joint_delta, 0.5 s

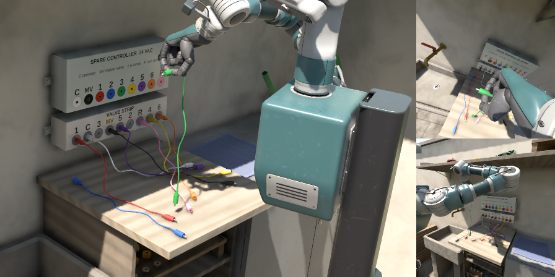R joints 128 61 -91 134 87 -91 100, 421 -136 378, 10 24 -97, 92 -39 0, 1, tips 18 36 106, 18 58 107, 7 45 62, -10 43 55, -23 42 51. Torso joints 729. Base. Camera -255 1251 864, 35 -86 -38, -91 -41 9

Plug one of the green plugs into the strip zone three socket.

R428486407461325475741499t500511494i502490494m500500501r500500501l500500500 B500500500
